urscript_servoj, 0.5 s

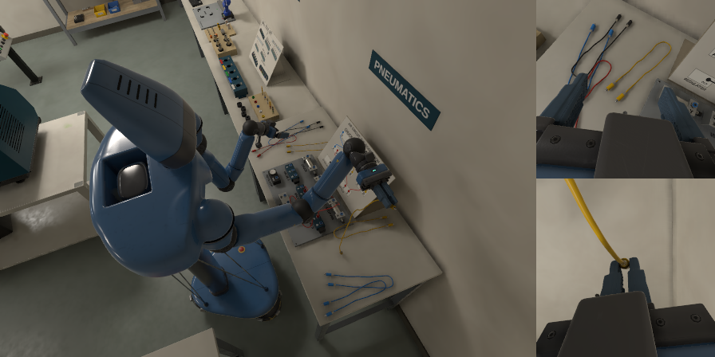R joints -10 56 88 -95 -100 -144, 610 -341 1321, 0 -100 -9, 100 0 0, 11. L joints 20 5 140 0 -95 0, 504 371 1017, 72 26 -64, 34 -94 0, 94. Torso joints 616. Base. Camera 175 -661 2134, 12 56 -82, 93 -34 -10
servoj([-0.1809, 0.9722, 1.5379, -1.6642, -1.7452, -2.5099]) # right
rq_move(224) # right
servoj([0.3521, 0.0854, 2.4457, 0.0007, -1.6556, -0.0012]) # left
rq_move(0) # left
set_torso([0.616])
set_base([0.000, 0.000, 0.0000])

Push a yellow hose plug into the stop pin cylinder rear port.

servoj([-0.1808, 1.0459, 1.5079, -1.6789, -1.7455, -2.5560]) # right
rq_move(254) # right
set_base([0.000, 0.000, 0.0005])
